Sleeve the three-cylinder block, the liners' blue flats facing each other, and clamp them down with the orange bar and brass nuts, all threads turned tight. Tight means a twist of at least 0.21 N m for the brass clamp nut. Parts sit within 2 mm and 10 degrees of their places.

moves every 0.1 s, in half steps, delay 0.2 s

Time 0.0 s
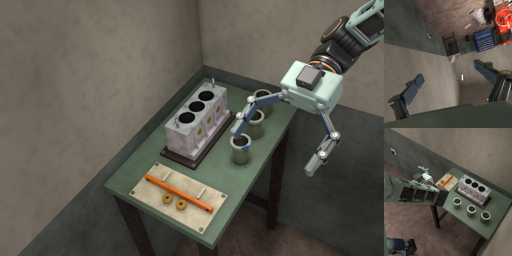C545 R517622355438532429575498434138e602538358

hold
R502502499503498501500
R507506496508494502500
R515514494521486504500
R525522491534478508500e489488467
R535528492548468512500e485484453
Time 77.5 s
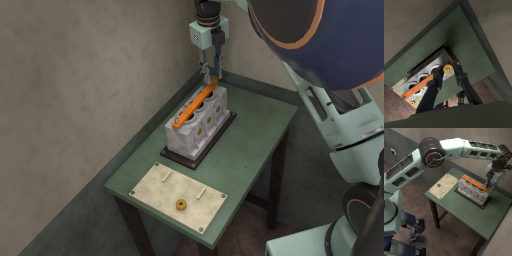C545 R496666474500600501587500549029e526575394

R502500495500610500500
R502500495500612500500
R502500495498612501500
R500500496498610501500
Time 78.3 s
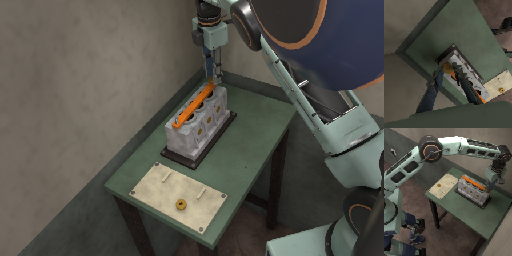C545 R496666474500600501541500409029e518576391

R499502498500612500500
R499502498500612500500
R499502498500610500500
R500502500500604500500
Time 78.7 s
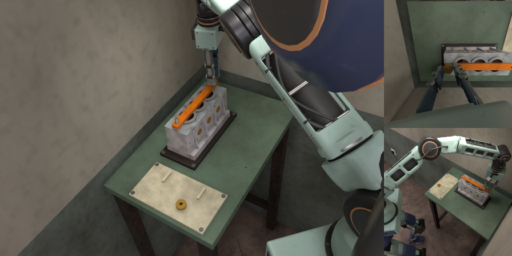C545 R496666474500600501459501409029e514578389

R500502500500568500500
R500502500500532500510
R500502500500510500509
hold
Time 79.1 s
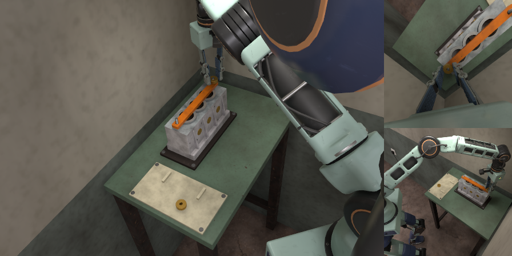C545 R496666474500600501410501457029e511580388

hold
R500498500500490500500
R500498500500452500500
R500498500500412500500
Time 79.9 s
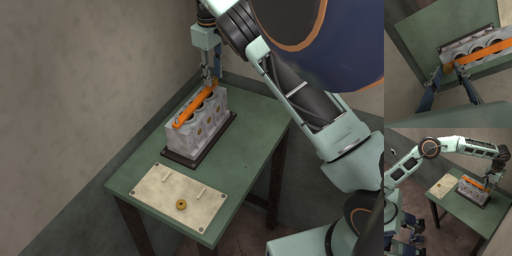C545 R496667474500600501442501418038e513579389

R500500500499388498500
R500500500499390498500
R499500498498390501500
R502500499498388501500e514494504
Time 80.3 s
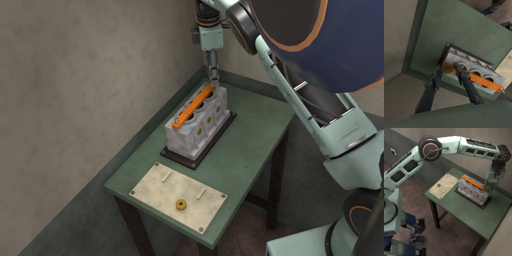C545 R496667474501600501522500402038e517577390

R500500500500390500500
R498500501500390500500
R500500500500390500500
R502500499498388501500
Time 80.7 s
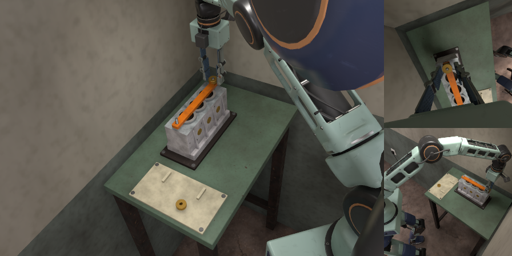C545 R496667474501600500587500450038e520576392

R499500498498388501500
R501500502500390500500
R500500500500390500500
R500500500500388500500
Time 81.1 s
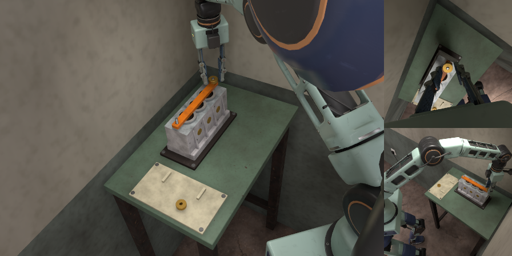C545 R496667474500600500595500531038e525575393

R500500500500388500500
R500500500500390500500
R500498500500390500500
R500500500500388500500
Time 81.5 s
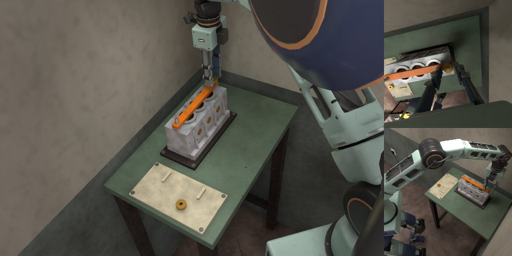C545 R496667474500600500541499591038e529574395

R500500500500390500500
R500500500500388500500
R500500500500390500500
R500500500499390498500
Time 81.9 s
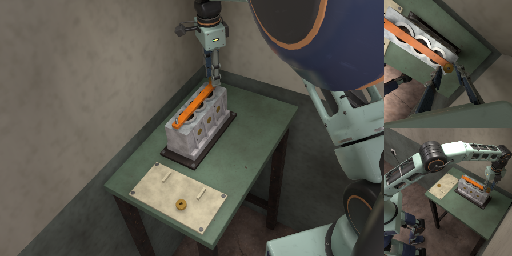C545 R496667474500600501460500592038e533575397

R500500500499390498500
R500500500500392500500
R500500500498408501500
R499500498498426501500
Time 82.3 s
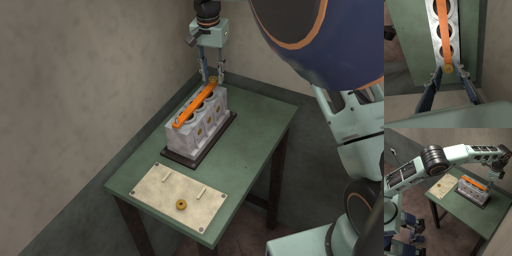C545 R496667474501600500405501531038e537576399

R500502500500458500500
R500500500
R500500500500498500500
R500500500500500500477
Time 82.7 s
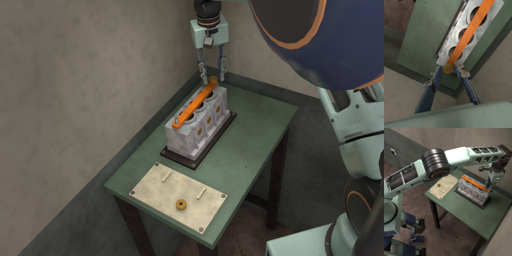C545 R496667474501600500402501478038e540577400

hold
hold
R500500500
hold
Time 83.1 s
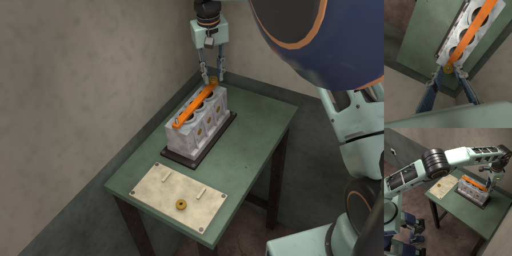C545 R496667474501600500403501477029e540577400

hold
hold
hold
R500500500500546500500
R500500500500592500500
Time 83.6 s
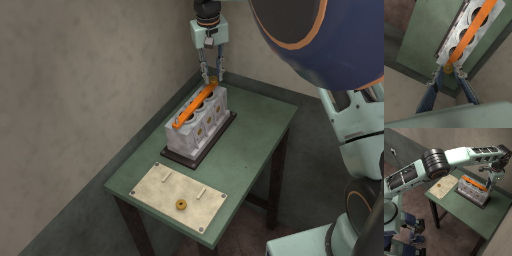C545 R496667474501600500403501477028e540577400

R500500500500610500500
R500500500500612500500
R502500499500610500500
R502500499502610499500
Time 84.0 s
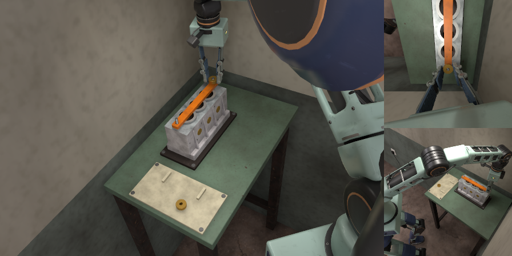C545 R496667474500600500409500541028e537576399

R502500499502612499500
R503500498500612500500
R503502498500610500500
R503502498499612498500
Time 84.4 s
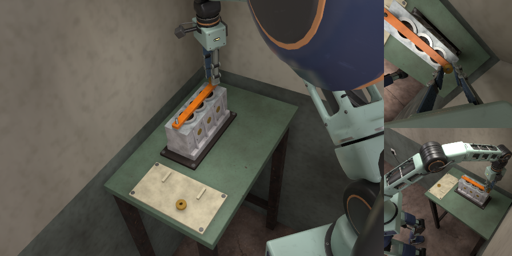C545 R496667474500600501469499595028e533575397

R503502498499610498500
R503502496499612498500
R504502495499610498500e474500490
R504502495499612498500
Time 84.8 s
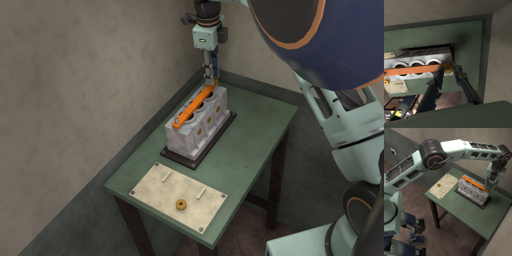C545 R496667474500600501549499587028e530575395

R504502495499610498500
R502502495500610500500
R502502495500612500500
R502502495497612499500
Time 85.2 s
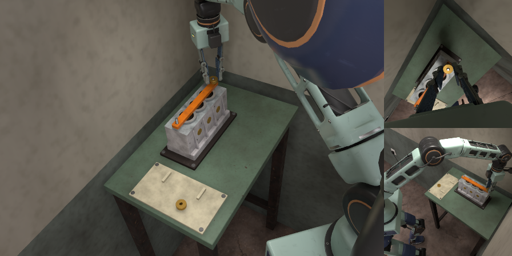C545 R496667474500600501598499522028e525575394

R502502495497612499500
R502502495498610501500
R500502496500612500500
R500502496500612500500
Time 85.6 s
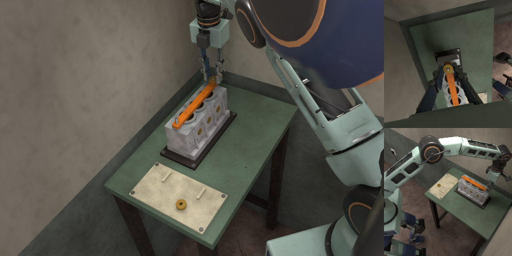C545 R496667474500600501582500442028e521575392

R500502496500612500500
R498502497500610500500
R498502497500610500500
R499502498500612500500
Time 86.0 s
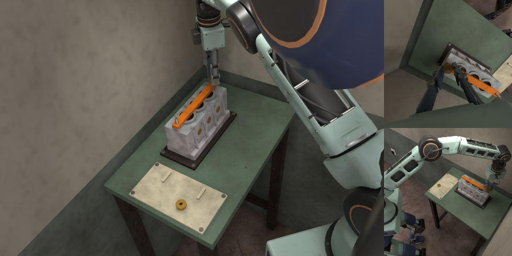C545 R496667474500600501512501401028e517577390

R499502498500610500500
R499502498500610500500
R499502498500608500500
R500502500500596500516e481516495
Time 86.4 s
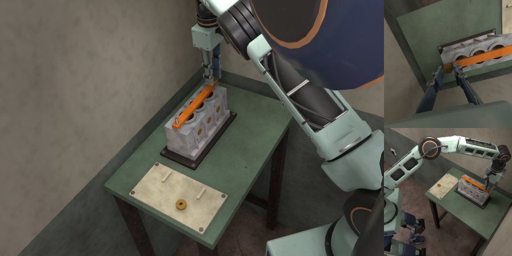C545 R496667474500600500435501424028e513578389

R500502500500560500500
hold
R503500501500504500500
R503500501
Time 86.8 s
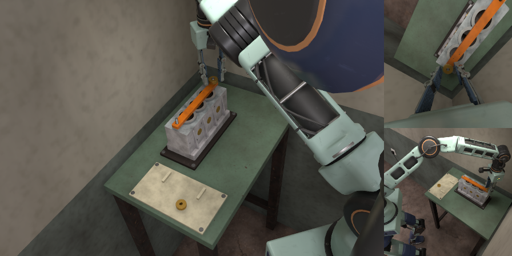C545 R496667474500600500404500471044e510581388

R500500500
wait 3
R500496500
R501488497500496500500
R504478486500484500500
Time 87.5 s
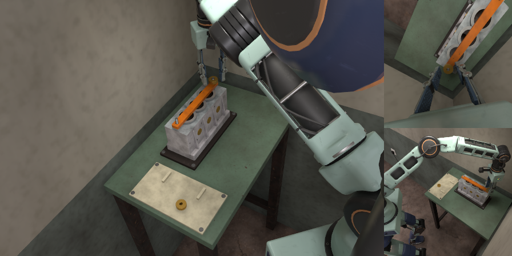C545 R496667474500600500404500472044e510581388

R505470472500468500500
R506468449500444500500
R506474428500422500500
R504488413500408500500
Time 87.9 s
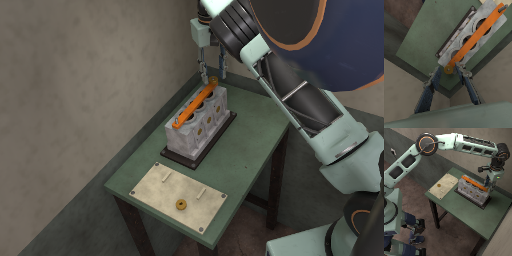C545 R497663471500600500408500460044e510576385

R499500407499404498500
R492512408499402498500
R488520408499402498500
R486526409499402498500
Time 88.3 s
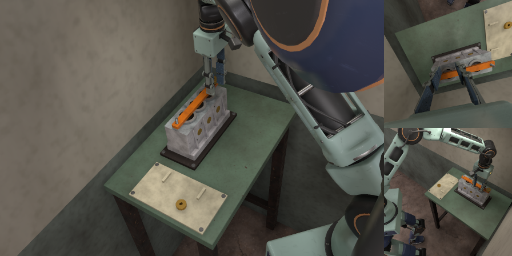C545 R497660453500600501451501413044e513559371

R482530409497400499500
R480534415497402499500
R477538417500402500500
R474540416500400500500
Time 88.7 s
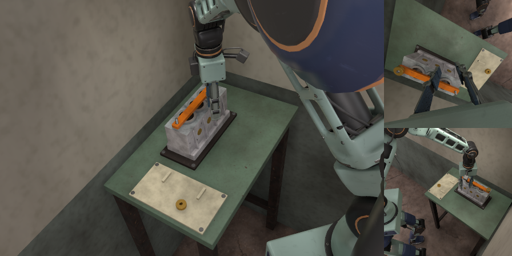C545 R494665433500600501524501403044e518549361

R472542417497402499500
R470544421497402499500
R467544424498402501500
R465544425500402500500
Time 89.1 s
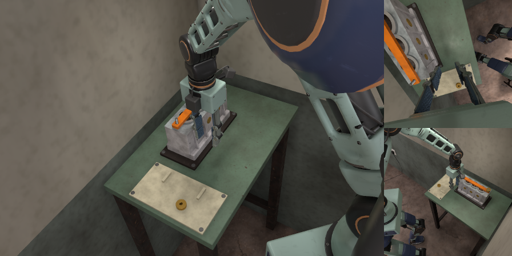C545 R489674415500600501583500445044e521546357

R463546429500402500500
R458548432497402499500
R454548434497404499500
R451544445500412500500
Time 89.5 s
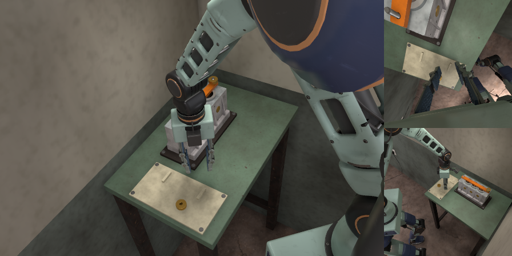C545 R481684399500600501599500516044e519546357

R454536455501424502500
R466524471498446501500
R481514486498470501500
R492506493498488501500
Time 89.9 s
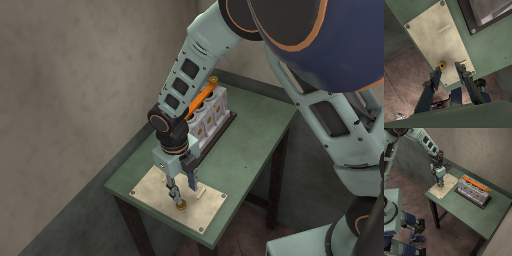C545 R471694386501600501568499574044e513551359

hold
R500500500500500500500
hold
R501502502
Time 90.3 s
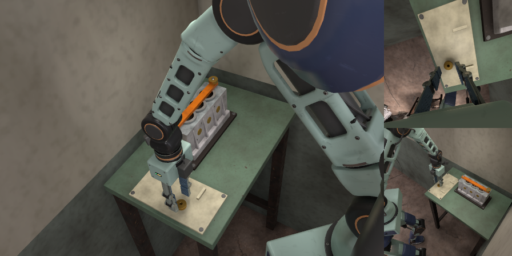C545 R468695384500600500556500583044e512553361

R501510502
R501518502
R498522501
R498520501
R500512500
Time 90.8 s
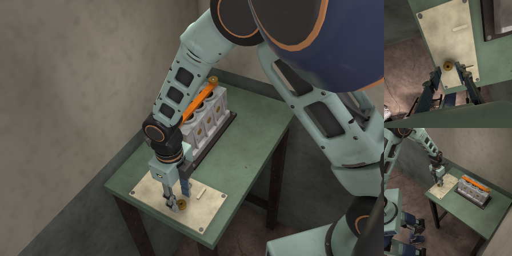C545 R468698385500600500556500583044e511554362

hold
hold
R500500500500500500471
hold
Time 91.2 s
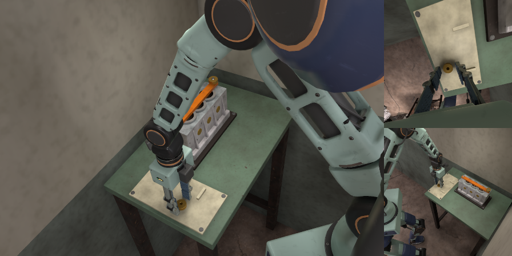C545 R468700385500600500556500583044e509556362

hold
hold
hold
hold
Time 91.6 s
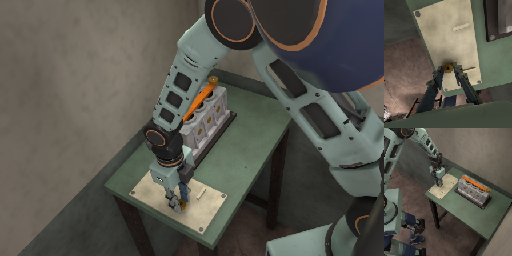C545 R468700385500600500556500583029e509556362

hold
hold
R499494503500498500500
R500488504500492500500
R500476512500474500500
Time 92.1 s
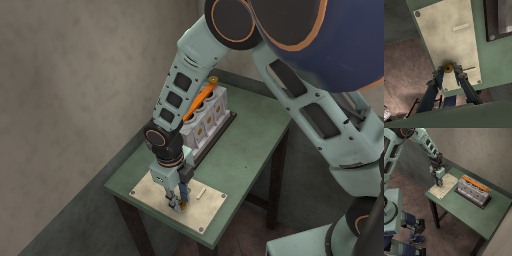C545 R468700385500600500556500583029e509556362

R500466521500454500500
R500456532500434500500
R500454541500418500500
R500452546500408500500
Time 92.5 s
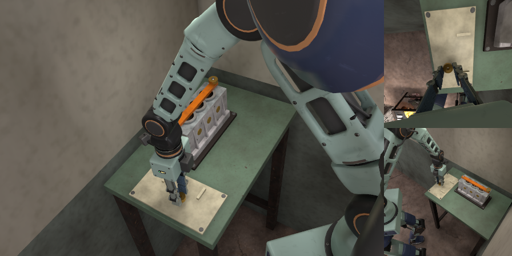C545 R468694388500600500533499594029e513554364

R500452546500406500500
R500452546500406500500
R500454546500404500500
R499454548500404500500
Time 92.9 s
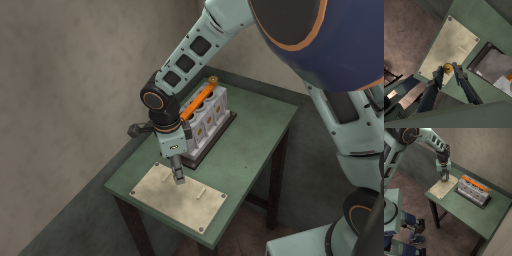C545 R468684398500600501466499594029e523552370

R499454548500404500500
R499454548500404500500
R500456550500404500500
R501458552499404498500
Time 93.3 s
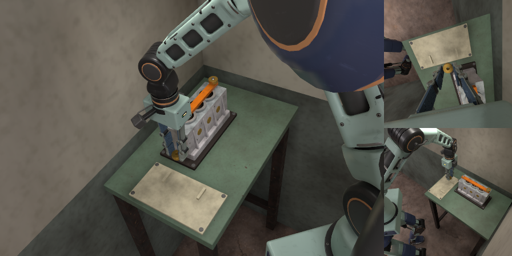C545 R468674408500600501412500548029e532553377

R500460553500404500500
R500464553500404500500
R501470555500406500500
R500478553500412500500
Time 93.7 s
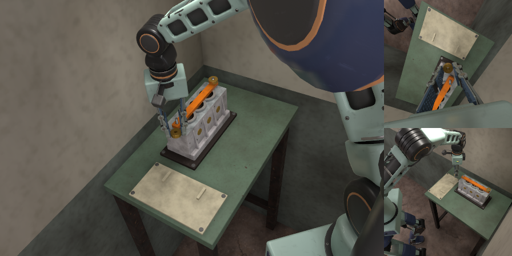C545 R468664420500600500402500478029e539556383

R499488548500424500500
R498496533500446500500
R499500519500470500500
R499502507501486502500
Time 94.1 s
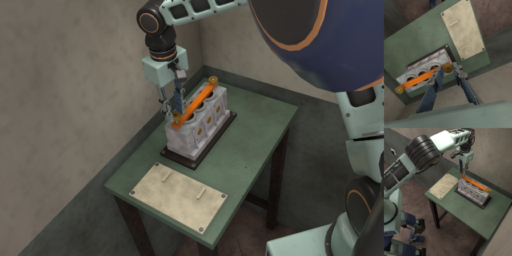C545 R468660430501600500433500426029e542563391

hold
hold
R500498500
hold
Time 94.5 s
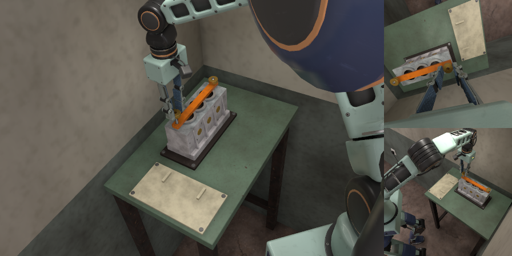C545 R468661432500600500440500420029e542565392

R500500500
R499502498501500497500
R499506498
R500506500
R501506502
R501506502
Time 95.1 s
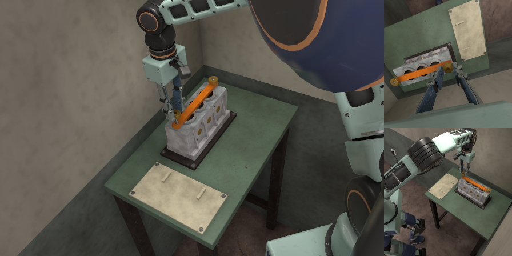C545 R468661432501600500440501420029e541565392

R500506500
R502506499
hold
hold
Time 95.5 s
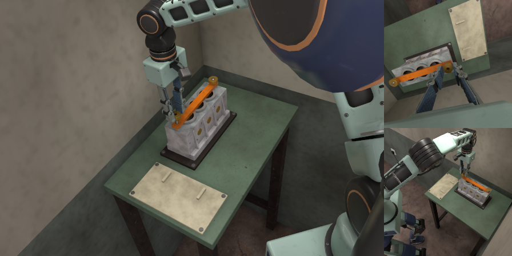C545 R468662432501600500440501420029e541565393

R500500500
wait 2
R500506500
R500512500
R500514500
R500512500501508502500
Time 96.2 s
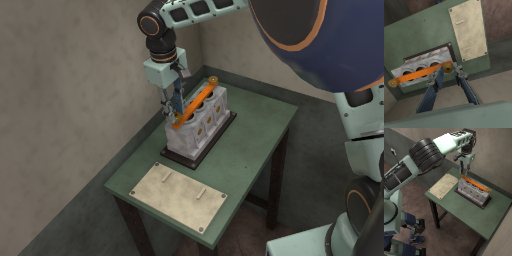C545 R468663432501600500440501420029e541566393

R500508500501548502500
R500504500500588500500
R500504500500606500500
R500504500500612500500
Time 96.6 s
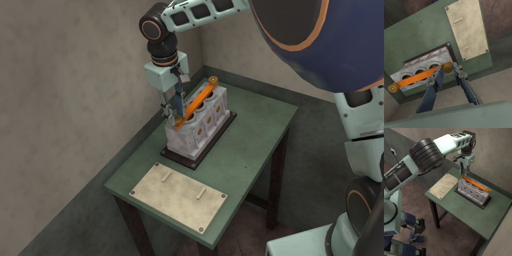C545 R468666432500600501429501430029e541566393

R500504500500612500500
R500504500500610500500
R500504500502612499500
R500504500502614499500
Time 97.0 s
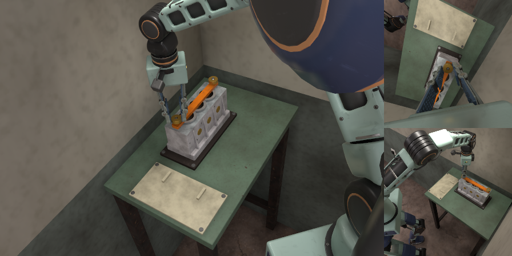C545 R468666432500600500400500503029e536562388

R500504500500612500500
R500504500500610500500
R500504500500610500500
R500504500500612500500
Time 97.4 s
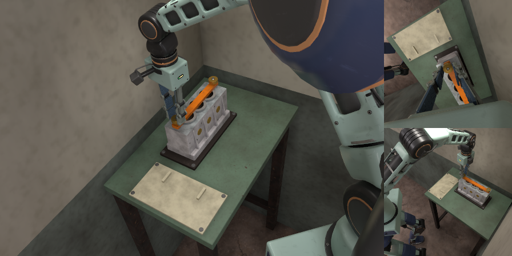C545 R468666432500600500436500576029e531559383

R500506500502612499500
R500506500502612499500
R500506500500612500500
R500506500500612500500
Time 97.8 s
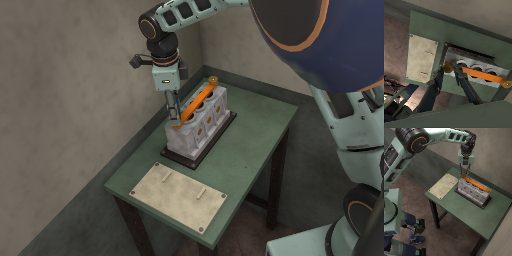C545 R468666432500600500513499599029e526557379

R500506500502610499500
R500506500500612500500
R502506499500612500500
R500506500500612500500
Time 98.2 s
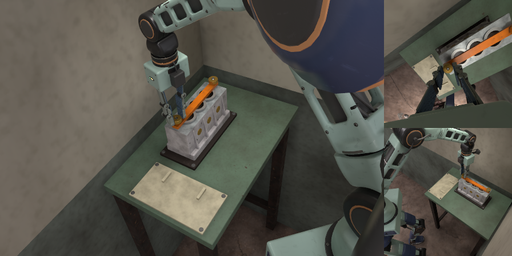C545 R468666432500600501582499557029e522556374

R500506500500610500500
R500506500502612499500
R500506500502612499500
R500506500500612500500
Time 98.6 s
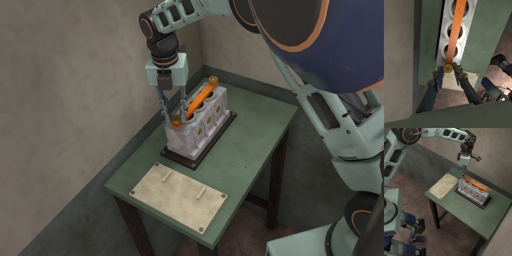C545 R468666432500600500598500478029e517556370

R500506500500612500500
R500506500500612500500
R500506500500610500500
R500506500502610499500
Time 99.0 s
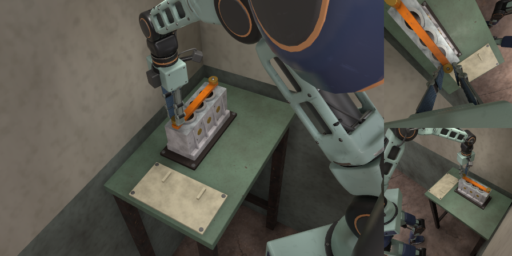C545 R468666432500600500548500412029e512556366

R500506500502612499500
R500506500500610500500
R501506502500600500500
R501506502501584497510
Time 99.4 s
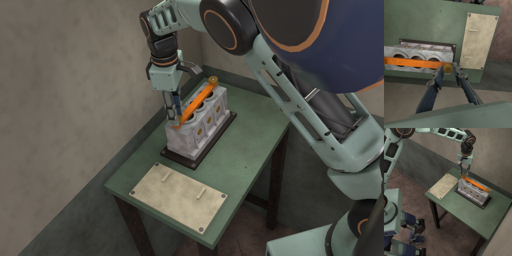C545 R468666432500600501468501405029e507558362

R501506502501552497509
R500502500500510500500
R499498498500456500500
R500498500500412500500
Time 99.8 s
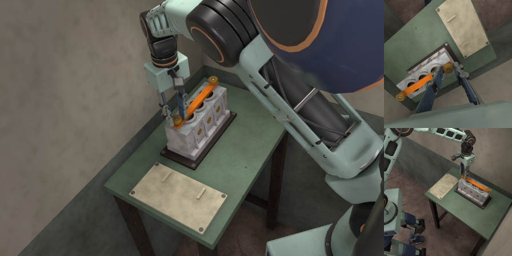C545 R468666432501600500420501440038e502560360

R498500501500394500500
R500500500500390500500
R500500500498390501500
R500500500498388501500
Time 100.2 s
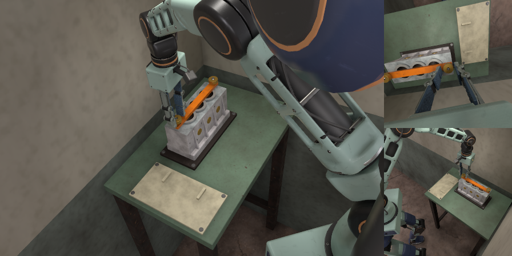C545 R468666432501600501462501407038e506558362

R500500500500388500500
R500500500500390500500
R500500500499388498500
R500500500499390498500
